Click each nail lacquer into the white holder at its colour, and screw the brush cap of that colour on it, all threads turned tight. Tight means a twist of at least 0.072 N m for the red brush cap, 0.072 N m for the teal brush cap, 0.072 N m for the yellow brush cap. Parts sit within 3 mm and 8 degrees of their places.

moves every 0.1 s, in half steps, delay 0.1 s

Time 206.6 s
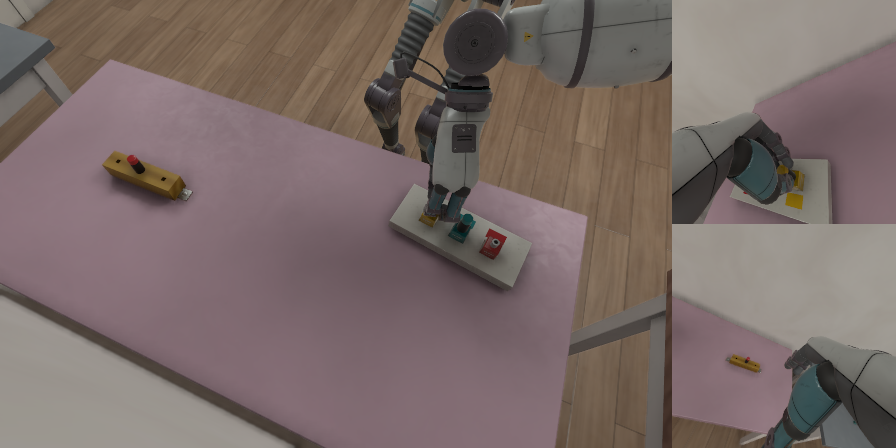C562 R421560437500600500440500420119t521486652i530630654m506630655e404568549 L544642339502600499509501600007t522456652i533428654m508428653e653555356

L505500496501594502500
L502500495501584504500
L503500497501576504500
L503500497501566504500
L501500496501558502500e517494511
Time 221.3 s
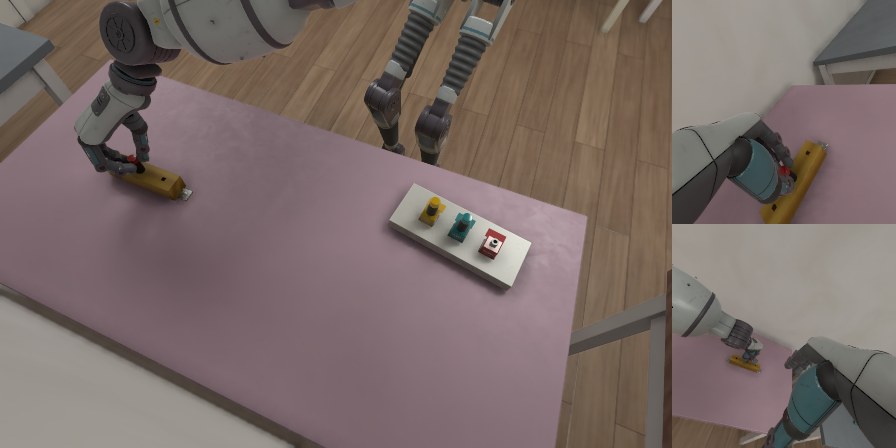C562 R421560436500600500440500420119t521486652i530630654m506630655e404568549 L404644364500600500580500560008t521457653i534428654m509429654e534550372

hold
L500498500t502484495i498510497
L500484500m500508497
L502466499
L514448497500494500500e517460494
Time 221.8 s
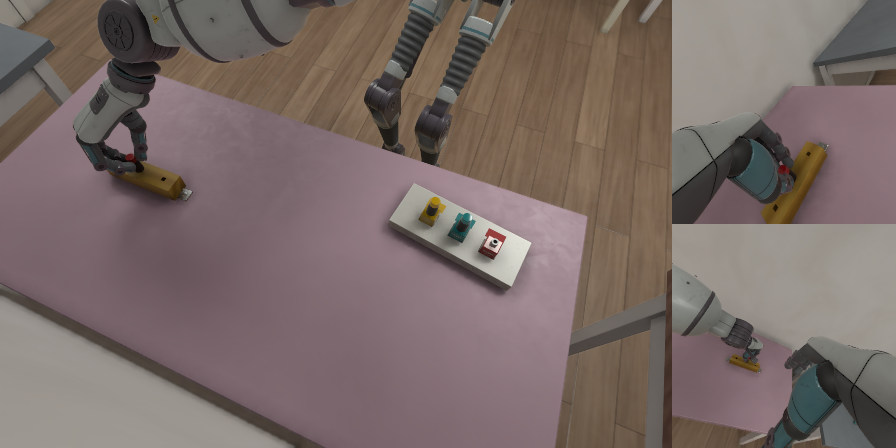C562 R421560436500600500440500420119t521486652i530630654m506630655e404568549 L404642364500600500580500560007t521456653i534428655m509430654e534550372

L531438493502486499500e528450488
L568446482502474499500e550444473
L605468473500462500500
L623484469500456500500e585480452
L624490468502454499500
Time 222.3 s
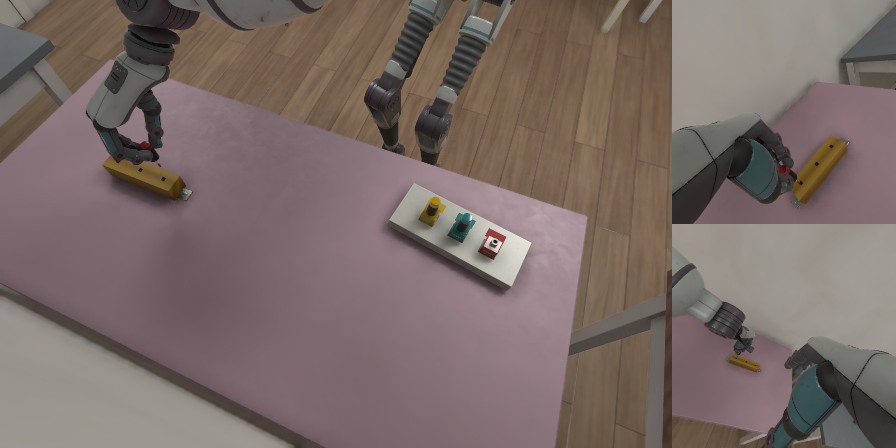C562 R421560437500600500440500420119t521486652i530630654m506630655e404567549 L420630360499600499565501576007t521456653i534428655m509430654e545537367

L624492468501454497500
L623488469501454497500e572472474
L625490470501454496500e571470479
L625490470501456496500e570474481
L624492468501456497500e572478482
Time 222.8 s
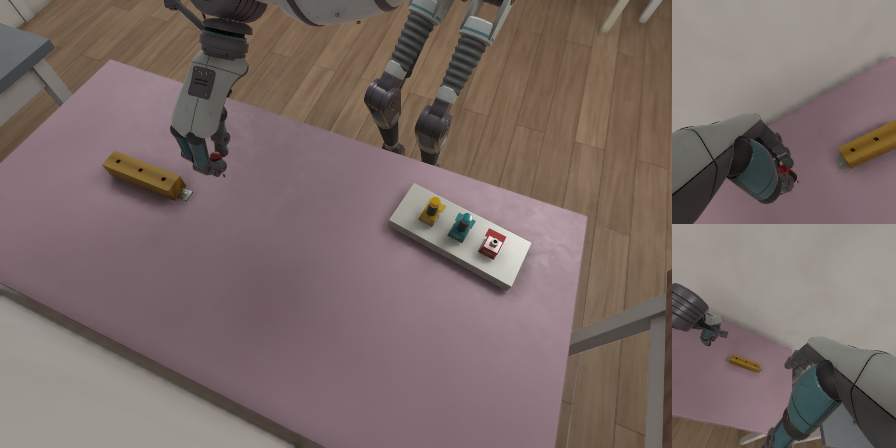C562 R421560437500600500440500420119t521486652i530630654m506630655e404568549 L453627352499600500528501596007t521456653i534428655m509430654e566533357

L624492466501454497500e575482484
L624490466501454497500e576486486
L624492468502454495500e578490487
L626490467502454495500e575492490
L626492467501454496500e576496492
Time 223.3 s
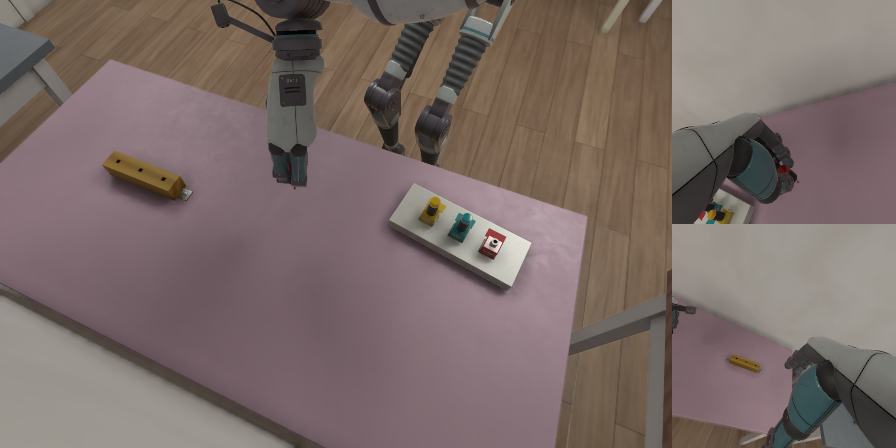C562 R421560436500600500440500420119t521486652i530630654m506630655e404568549 L486624343499600500487500599007t521456653i534428655m509430654e588528353

L624490468501454497500e581496494
L624492468501454497500e580500497
L624490468501454497500e583500500
L626490467501454497500e586502503
L626490467501454497500e589504506
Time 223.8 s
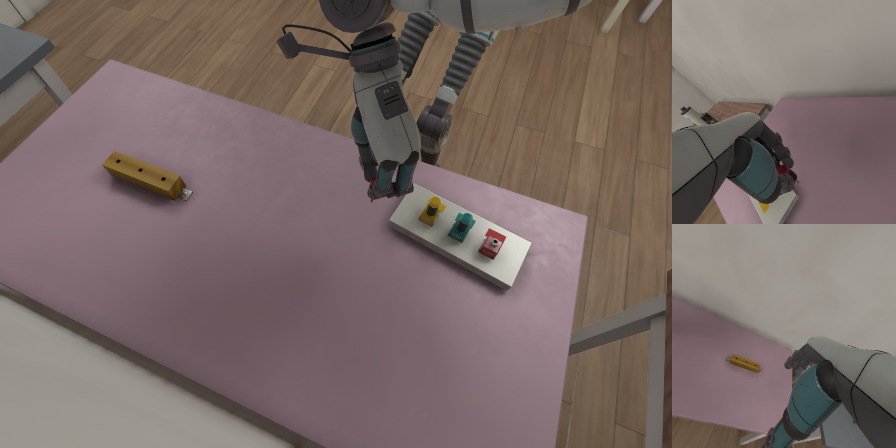C562 R421560436500600500440500420119t521486652i530630654m506630655e404568549 L519621335499600500448499586007t521456653i534428655m509430654e611528351

L626492467501454497500e588510509
L626492467501454497500e585514512
L624494468501454497500e588516515
L624506468501454497500e585522516
L617522471501456497500e574526516
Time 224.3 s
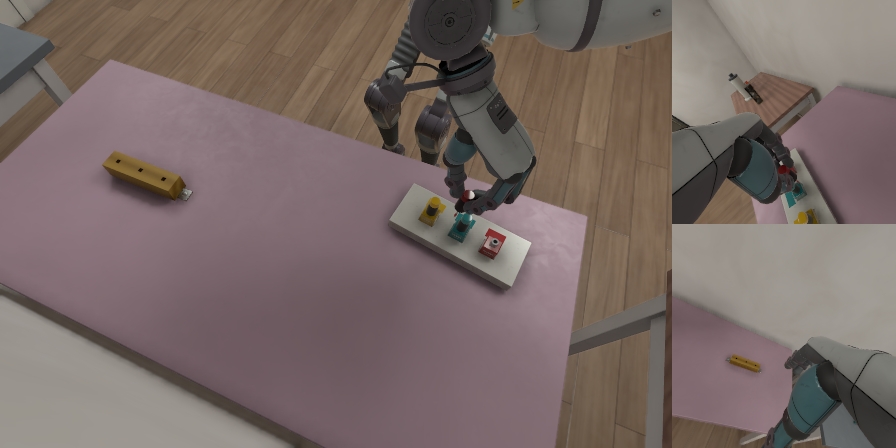C562 R421560436500600500440500420119t521486652i530630654m506630655e404568549 L552619327498600499418499557007t521456653i534428655m509430654e636530354

L587544477501462497500
L554558485501470497500
L523550492501480497500
L506534498
L500514500
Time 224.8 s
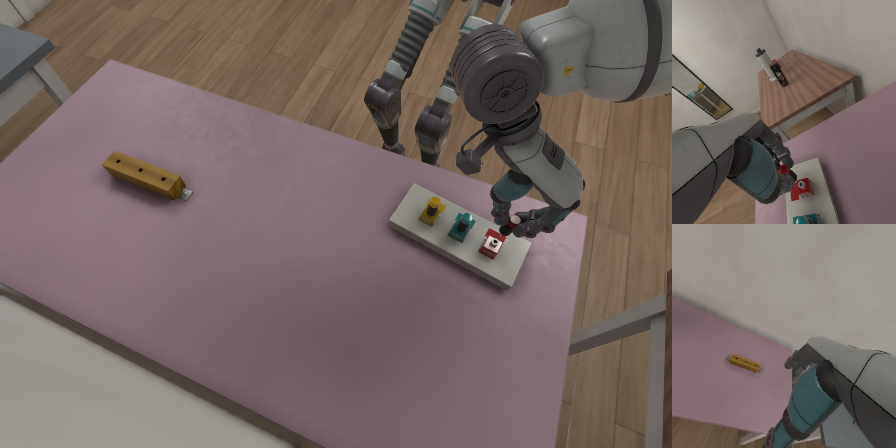C562 R421560436500600500440500420119t521486652i530630654m506630655e404568549 L569630323499600500406499533007t521456653i534428655m509430654e647538356

L502504499
L502500499500498500500
hold
hold
hold
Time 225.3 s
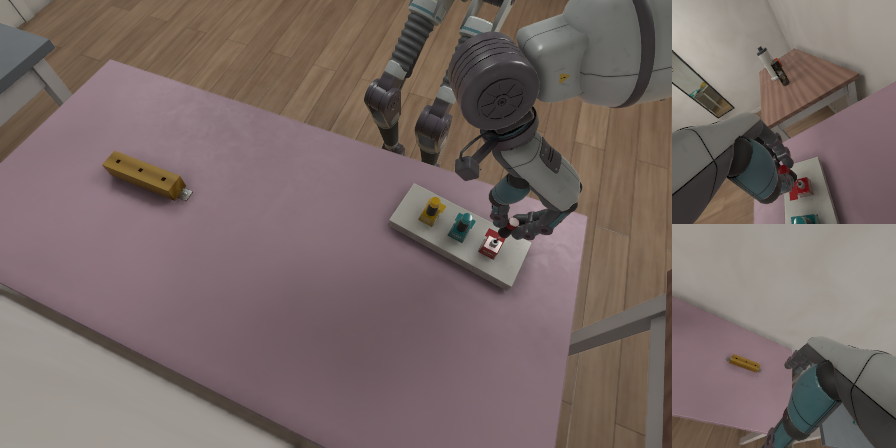C562 R421560436500600500440500420119t521486652i530630654m506630655e404568549 L569631323500600500405500532007t521456653i534428655m509430654e646539356

Lt503484494
hold
hold
L498502501499500496500
L494502502497500491500
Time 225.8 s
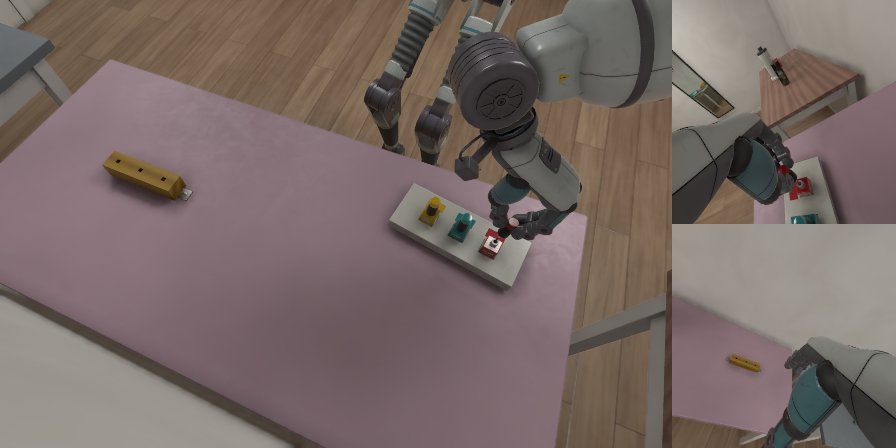C562 R421560436500600500440500420119t521486652i530630654m506630655e404568549 L569631323500600500405500532007t522456652i534428655m509430654e646539356

L492504503498500490500
L494506502
L498510501
L502512499e497500499
L502512499e497500499
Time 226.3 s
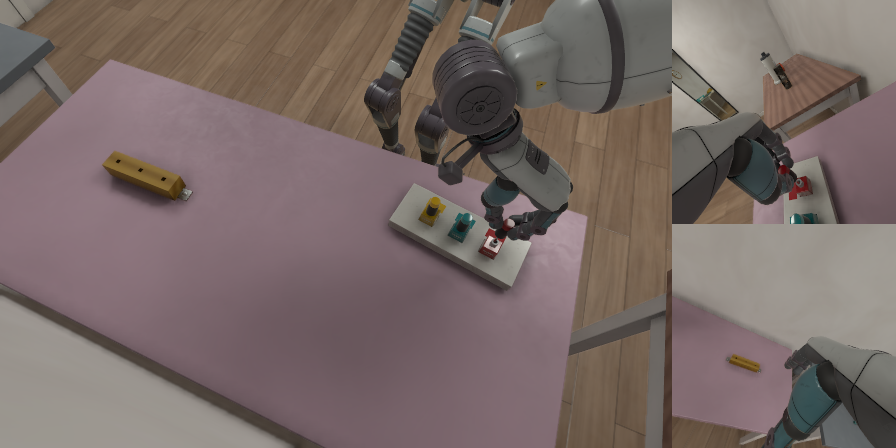C562 R421560436500600500440500420119t521486652i530630654m506630655e404568549 L568633323505600499405505532007t522456652i534428655m509430654e641539354

L500512500e497502499
L499512503e497502499
L498512501
L500510500
L502512499
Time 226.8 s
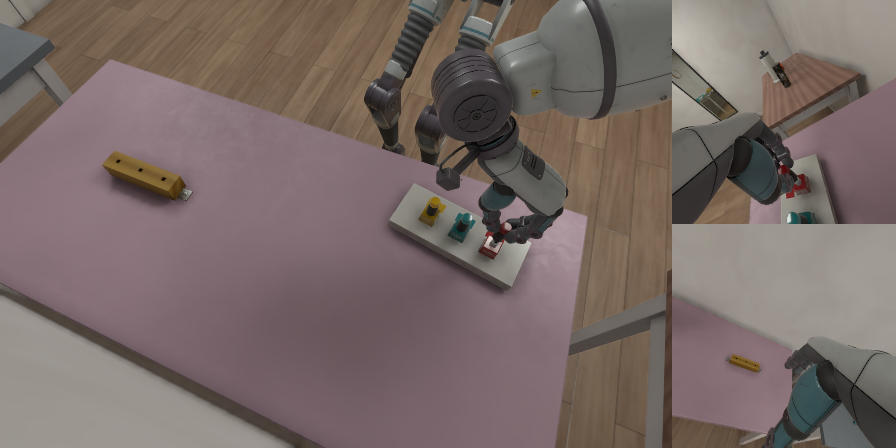C562 R421560436500600500440500420119t521486652i530630654m506630655e404568549 L568636323505600499405505532007t522456652i534428655m509430654e640539354

L500512500
L500512500
L500510500
L500510500
L500512500
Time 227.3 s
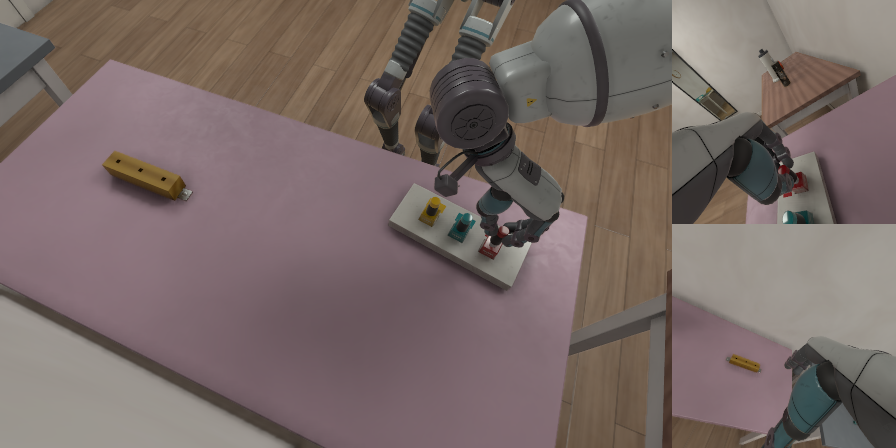C562 R421560436500600500440500420119t521486652i530630654m506630655e404568549 L568639323505600499405505532007t522456652i534428655m509430654e640541353

L500512500
L500512500
L500500500
hold
hold
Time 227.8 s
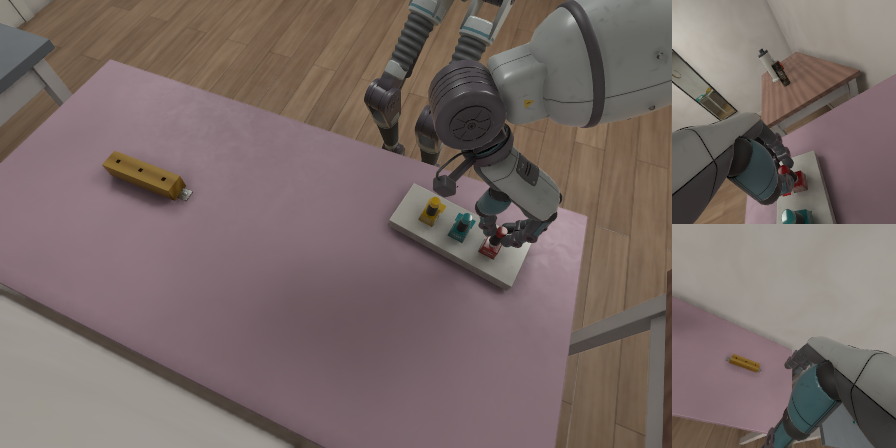C562 R421560437500600500440500420119t521486652i530630654m506630655e404568549 L568639323505600499405505532007t522457652i534428654m509430654e640541353

hold
hold
hold
L502502499
hold
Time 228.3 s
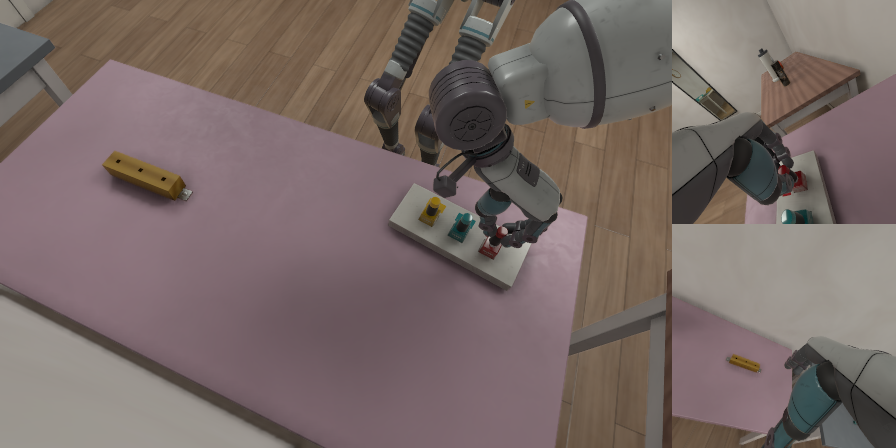C562 R421560436500600500440500420119t521486652i530630654m506630655e404568549 L568640323505600499405505532007t522457652i534428654m509430654e640541353

L502504499
L504506499
hold
L501510497
L499510498
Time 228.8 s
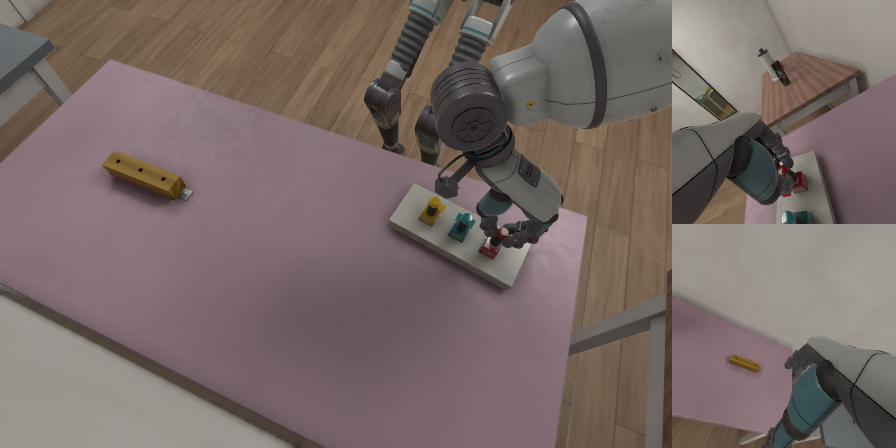C562 R421560437500600500440500420119t521486652i530630654m506630655e404568549 L568640323505600499405505532007t522457652i534428654m509430654e640541353

L500506500
L500504500
hold
hold
L500504500500512500500
L500504500500528500500t502484495i498510496m499506497
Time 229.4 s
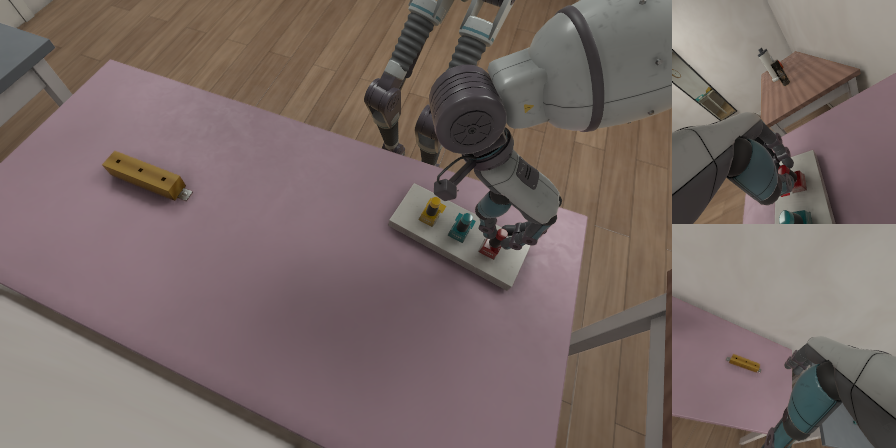C562 R421560437500600500440500420119t521486652i530630654m506630655e404568549 L568641323505600499405505532007t522457652i534428654m509431654e640542353

L500504500498546501500
L503504501498564501500e557516518
L503504501500582500500e591534529
L504504499500596500500e617556543
L504502499499602503500
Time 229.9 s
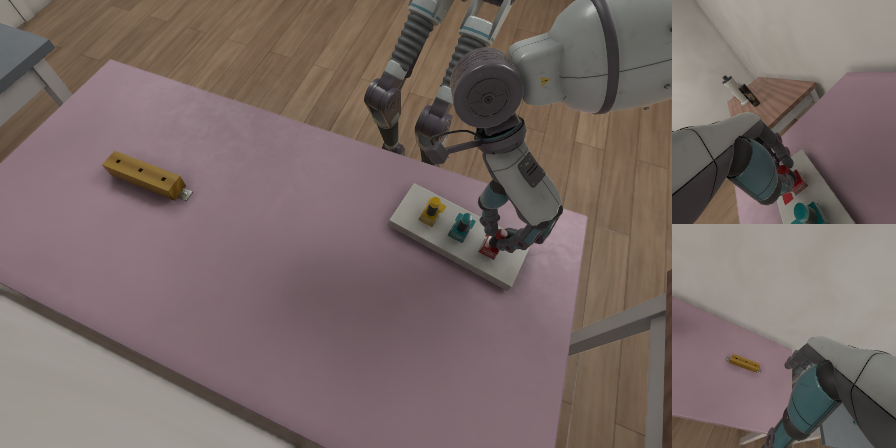C562 R421560437500600500440500420119t521486652i530630654m506630655e404568549 L568641323505600497431505572006t522456652i533429654m508431654e652545357

Re500500500 L504502499499604503500e632554572
L504502499499604503500
L503500497497602503500
L503500497497592503500
L503500497497582503500
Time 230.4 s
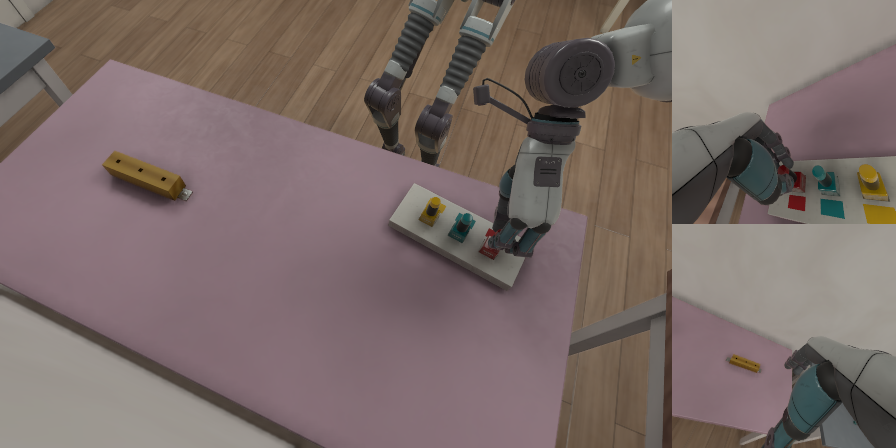C562 R421559437500600500440500420119t521486652i530630654m506630655e404568549 L569642323501600496516504599006t522457652i533429654m508431653e683557374

L503500497499574503500
L503500497501564502500
L502500495501558502500
L501500496499556503500
L501500496499556503500
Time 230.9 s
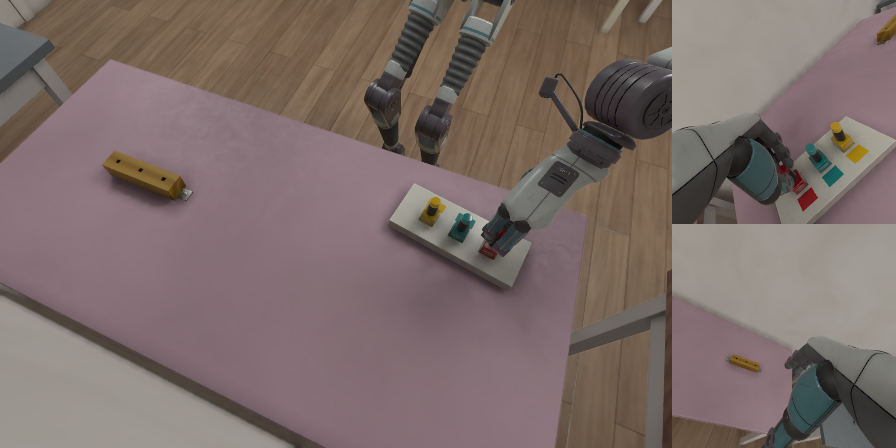C562 R421560437500600500440500420119t521486652i530630654m506630655e404568549 L569642323498600496573504569006t522457652i533428654m508431653e693561384

L501500496501554502500
L501502496501554502500
L501500496500554500500
L501500496500556500500
L499502496500560500500
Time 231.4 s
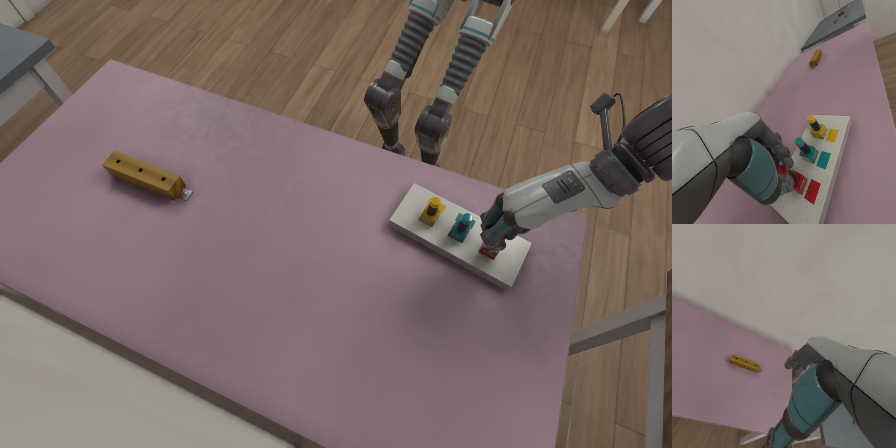C562 R421560437500600500440500420119t521486652i530630654m506630655e404568549 L569642323495600498597505525006t522456652i534428654m508431654e692561383

L499500496500564500500
L499502496500572500500t501484495i498511496m500505498
L497502497502582499500
L497502497502586499500
L497502497502576499500
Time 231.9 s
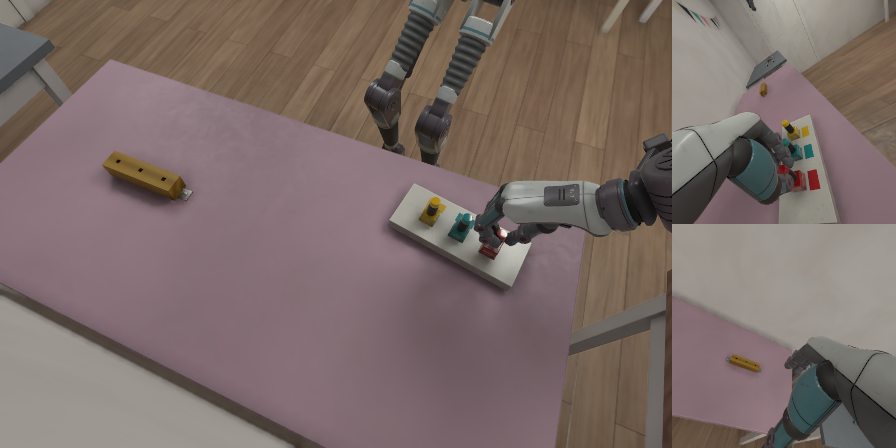C562 R421559437500600500440500420119t521486652i530630654m506630655e404568549 L569642322494600500593505464006t522456652i534428654m509431654e681560373

L497502499499554498500
L498502501499528498500
hold
hold
hold
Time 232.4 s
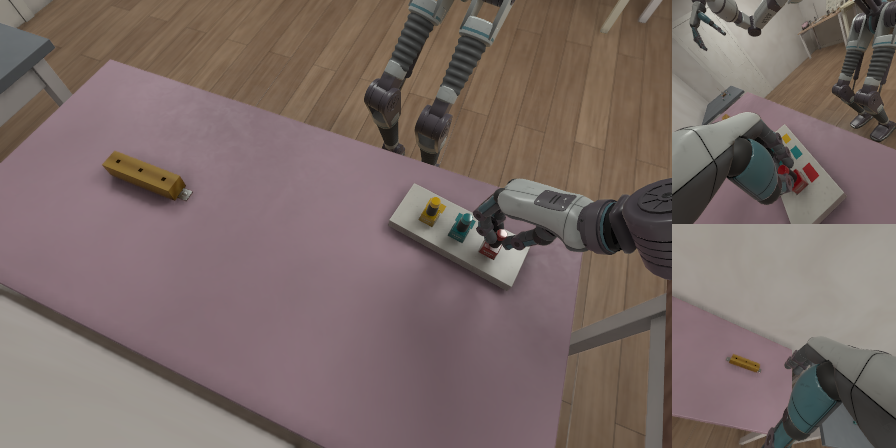C562 R421560436500600500440500420119t521486652i530630654m506630655e404568549 L569642322495600503571505430006t522456652i534429654m509431654e671560365

L498502501500498500500t500490498i499507498m500503499
L498502501500496500500t500498500i500501500m500501500
Lt500500499i500499500m500499500
Lt500500499
L499502498500496500500t500500499i500499500m500499500
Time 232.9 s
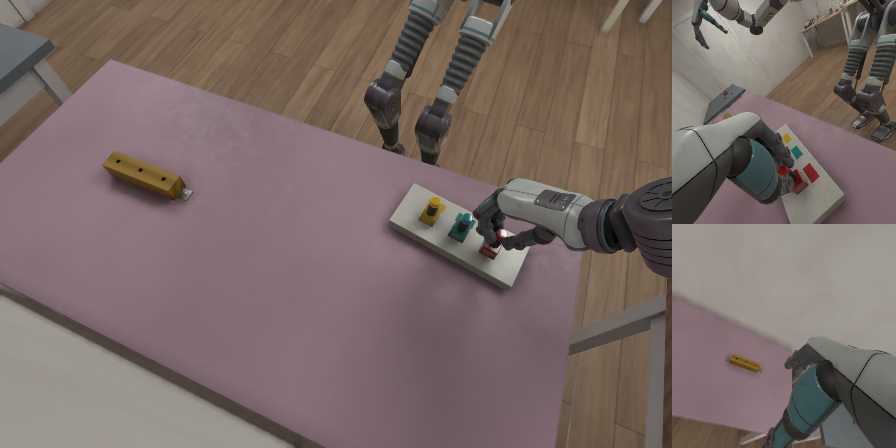C562 R421560437500600500440500420119t521486652i530630654m506630655e404568549 L568641322495600503572505431009t521458653i534428654m509430654e671560366

L500502500500488500500t500501500i500498500m500498500
L500500500499470498500t500504500i500495500m500495500
L501498502499450498500t500506501i499493500m500490500e545492531
L501496502499432498500i499495500m500493500
L501496504499422496500t500502500i500498500
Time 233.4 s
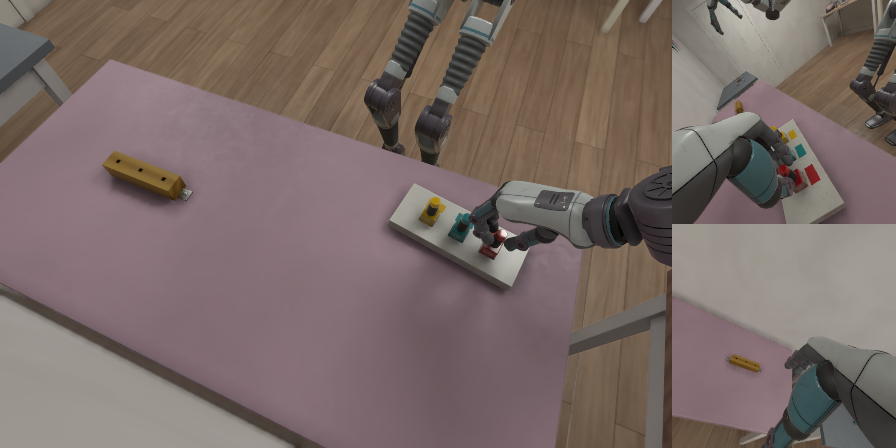C562 R421560436500600500440500420119t521486652i530630654m506630655e404568549 L568642322497600502585504448018t521462653i534422654m509424654e676560369

L501498504499422498500
L499496503499430498500
L498496501499436498500
L498498501499438498500
L501500502500438500500
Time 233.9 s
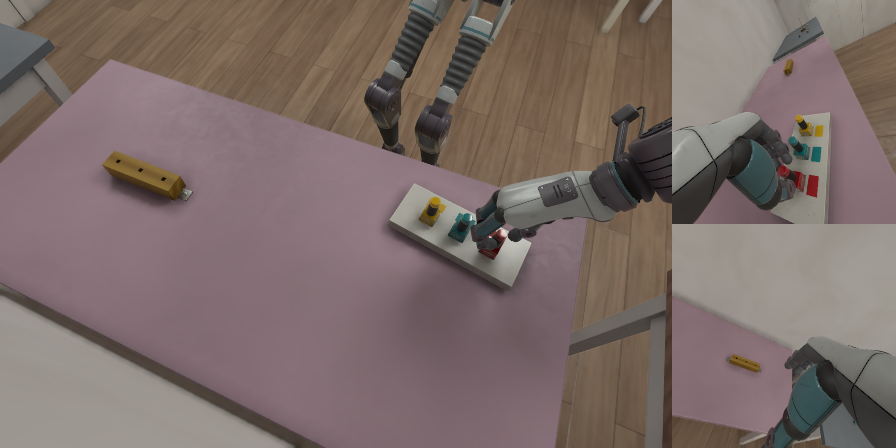C562 R421560437500600500440500420119t521486652i530630654m506630655e404568549 L569641323501600500599499511023t521464653i534420654m509420654e688560379

L501498502498440501500t500500501m500500501
L499498503498440501500
L499498503498438501500
L498498501498438501500
L498498501498436501500
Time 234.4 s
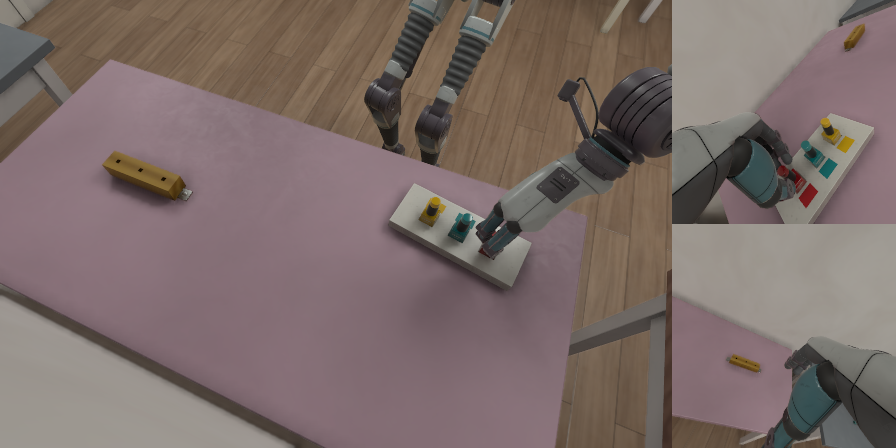C562 R421560436500600500440500420119t521486652i530630654m506630655e404568549 L569642323501600501578499563023t521464654i534420654m509420655e692561382

L498500501500430500500e478490474
L498500501499424498500
L497498499497418499500
L496500501499408498500
L496500499499400498500e407486429
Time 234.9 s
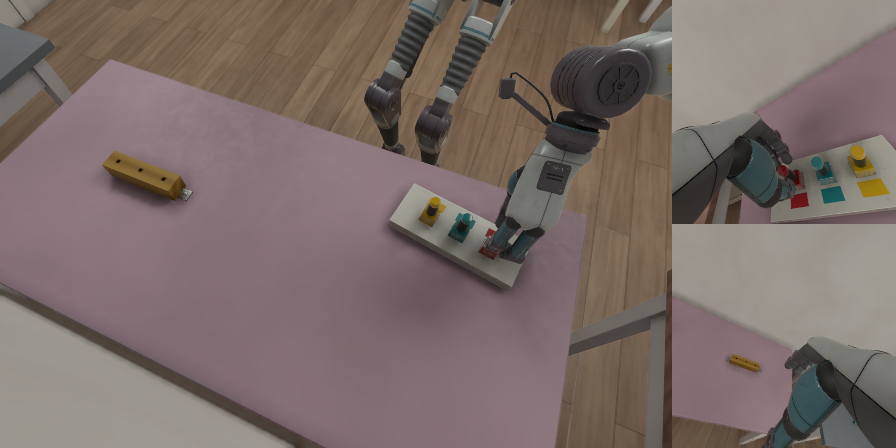C562 R421560436500600500440500420119t521486652i530630654m506630655e404568549 L569641323500600501523499597023t521464654i534420654m509420655e685560376

L496500499499398496500
L496500499501398496500e388488432
L497500499501396496500
L497500499501400496500e404500452
L498500501501418496500
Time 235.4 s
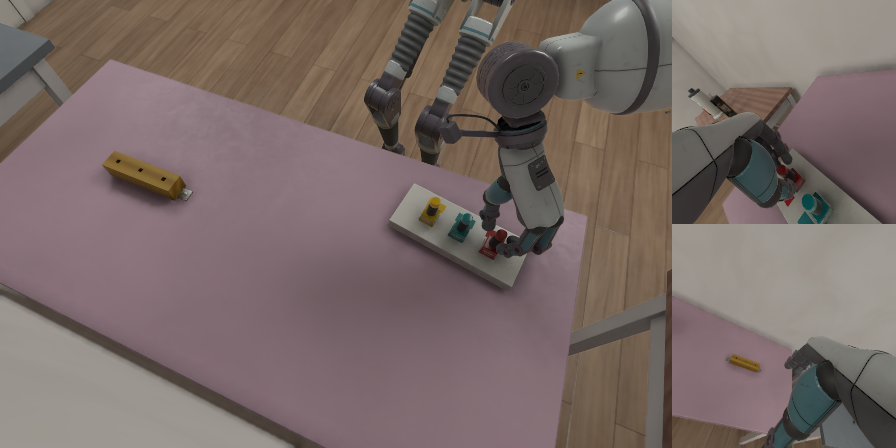C562 R421560436500600500440500420119t521486652i530630654m506630655e404568548 L568641323499600500436499577023t521464654i534420654m509420655e661558360

L498500501501440496500
L501500502501466497500
hold
hold
hold
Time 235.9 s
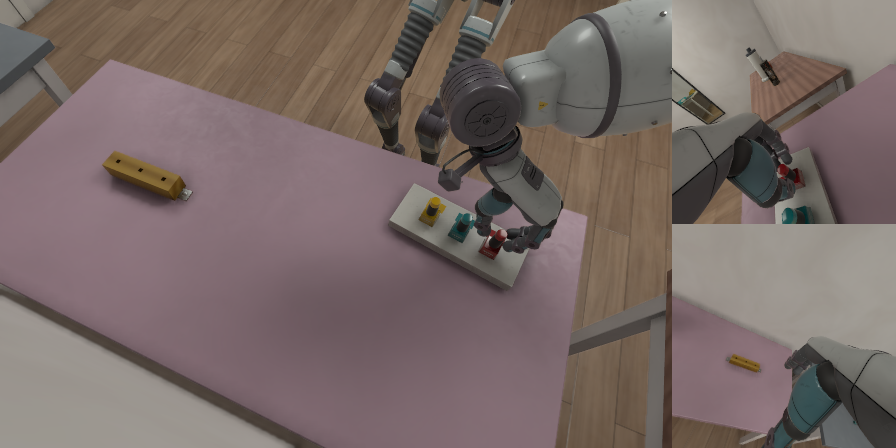C562 R421560436500600500440500420119t521486652i530630654m506630655e404567549 L568641323500600500408500540023t521464654i534420654m509420655e650559355

L500500500501502497500t500497500i500501501m500503500
L500500500502504499500t500494500i500504501m500506500
L502500499500504500500t500494500i500505500
L502500499500504500500t500494499i500507499m500506499
L500500500500508500500t500495500i500507500m500506500e503494501
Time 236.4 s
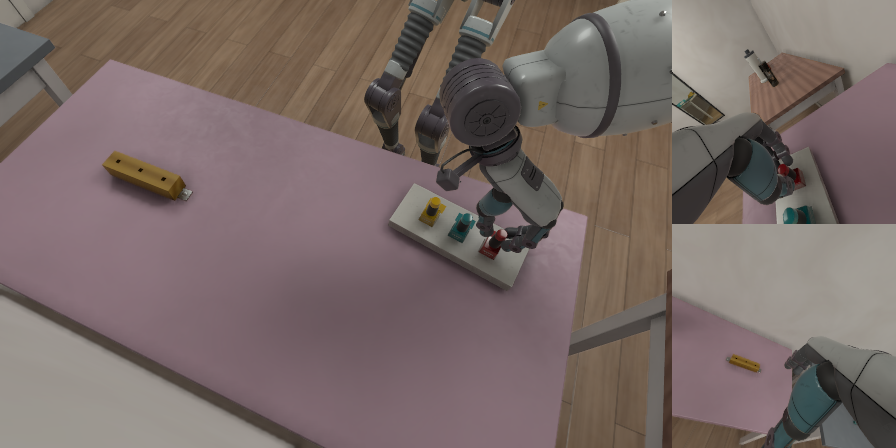C562 R421560436500600500440500420119t521486652i530630654m506630655e404567549 L568641323501600500409500542014t521459654i534424655m509425655e650559355

L500500500500514500500t500500499i500501500m500505500e505490502
L500500500500534500500t500496499i499502499m500501499
L500500500500558500500t501488496i498505497m500503497
L501500502499580503500t502482494i498509497m500506496
L503500501499594503500t502482494i498509497m499508496e588496545
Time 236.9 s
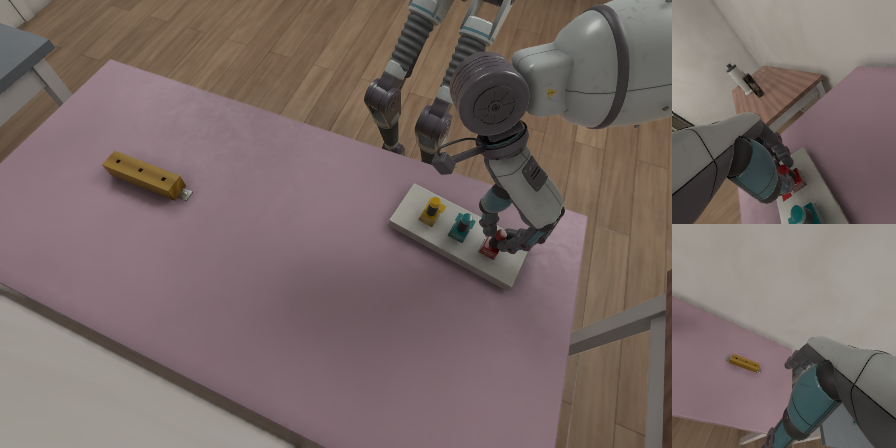C562 R421560436500600500440500420119t521486652i530630654m506630655e404568549 L568641323501600501423500564008t521456653i534427655m509428654e655558357

L503500501499600503500i498510497
L503498501501600502500
L504500499501600502500
L504500499499600503500
L502500499499592504500
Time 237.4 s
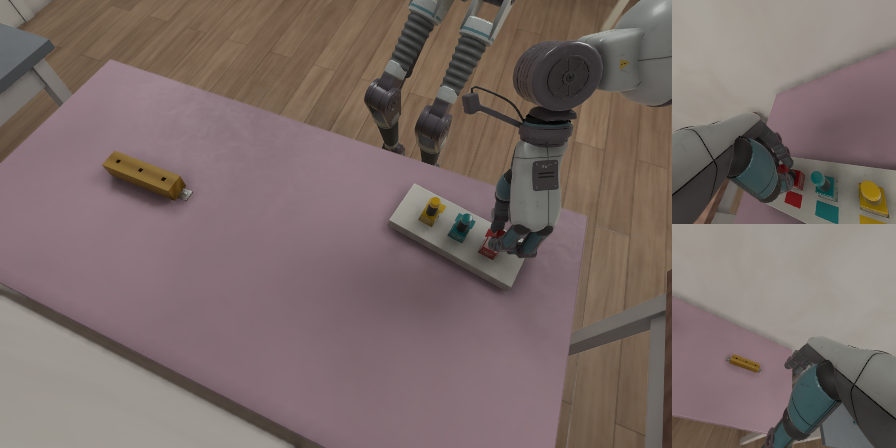C562 R421560436500600500440500420119t521486652i530630654m506630655e404568549 L568642323502600501501499600007t521455653i533427655m508429654e679559371

L502500499501584504500
L502500499501576504500
L502500499501568504500
L501500497501562502500
L501500497501560502500
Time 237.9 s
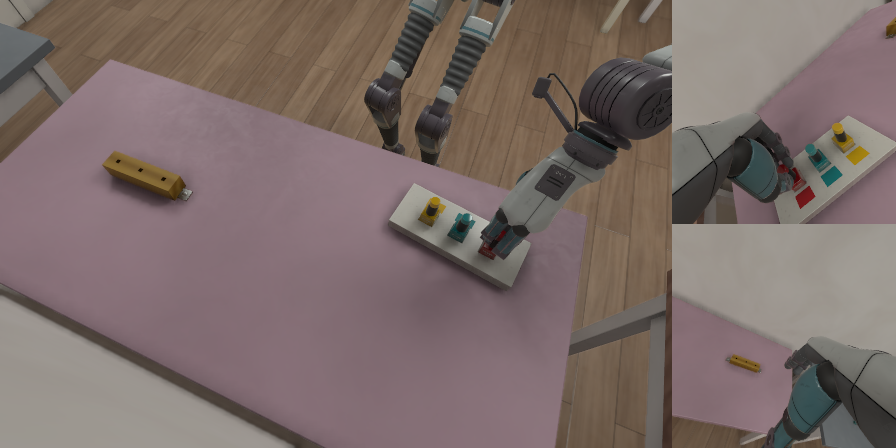C562 R421560436500600500440500420119t521486652i530630654m506630655e404568549 L569642323501600501569499572006t521455653i533427655m508429654e691561382

L501500497501560502500
L499500498501560502500
L499500498502558499500e482490479
L499500498502560499500
L499500498502564499500
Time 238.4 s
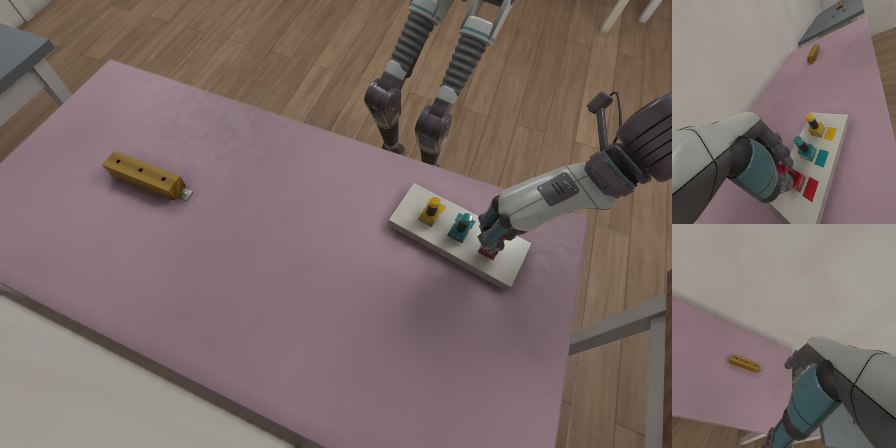C562 R421559436500600500440500420119t521486652i530630654m506630655e404568549 L569642323501600500597499525006t521455653i533427655m508429654e690561381

L499500498500568500500
L499502498500576500500e448492455
L497502499501588497500
L497502499501586497500
L498502501501572497500e435494455
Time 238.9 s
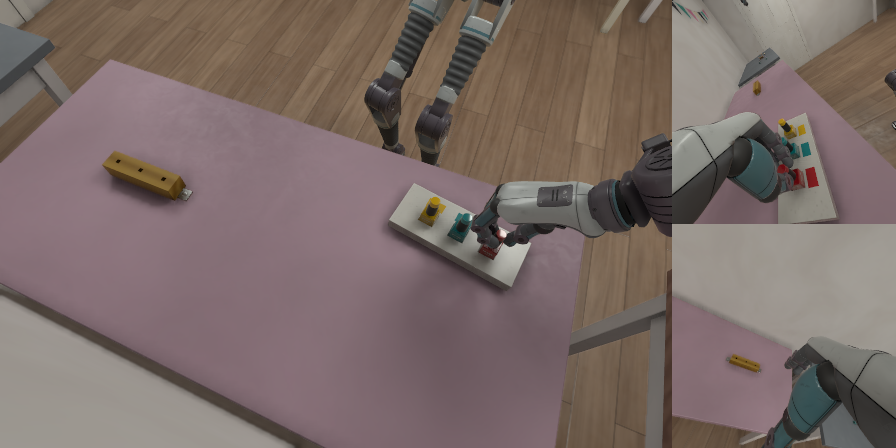C562 R421560437500600500440500420119t521486652i530630654m506630655e404568549 L569642322500600500591500459006t521455653i533427655m508429654e678559371

L498502501501546497500
L499500503501520497500
hold
hold
Lt501484495i499509497
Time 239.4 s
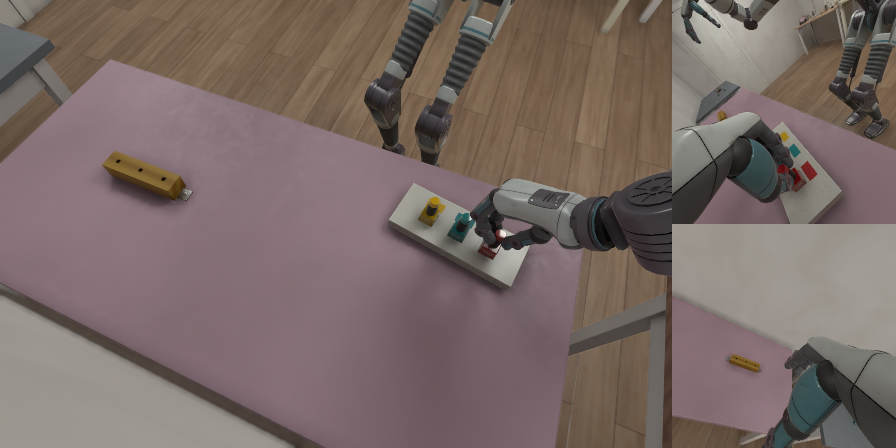C562 R421560436500600500440500420119t521486652i530630654m506630655e404568549 L568642322500600501571501430006t521455653i533427655m508430654e669558365

L501502502499498498500t500492498i499504499m500503499
L501502502499496498500t501500500i499500500m500499500
Lt500501500i500499500
Li500499500
L500502500500496500500t500500499i500499500m500499500
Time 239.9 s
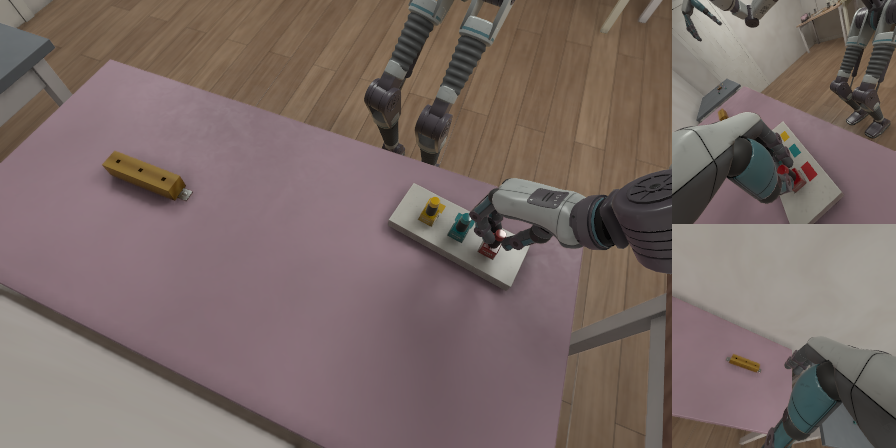C562 R421560437500600500440500420119t521486652i530630654m506630655e404568549 L568642322500600500572500431009t521457653i533426655m508428654e670558365

L500500500500488500500t500501500i500498500m500498500
L501500502500468500500t501505500i500494500m500493500
L503500501500448500500t501507500m501491500
L503498503500430500500i500497500m501494501
L503496503498420501500t500502500
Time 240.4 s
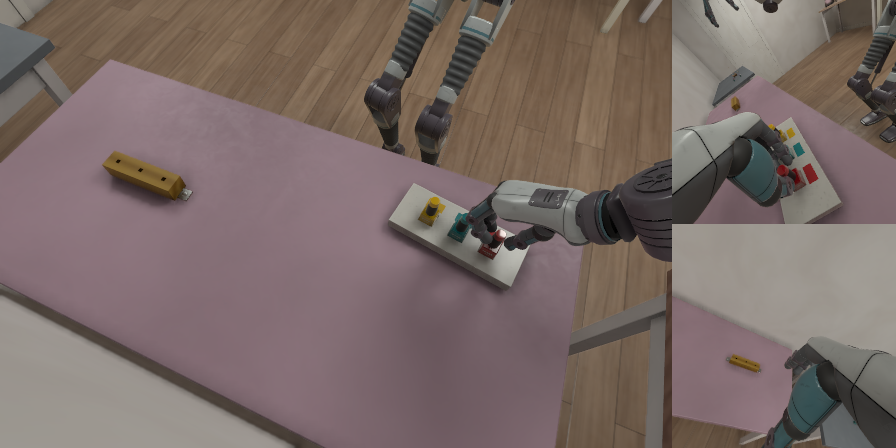C562 R421560436500600500440500420119t521486652i530630654m506630655e404568549 L568642322501600501586499448020t522462653i533421655m508422654e675559368

L501496502498422501500
L499498503499430503500m500501500
L499500503499434503500
L501500502498436501500
L501498502498440501500
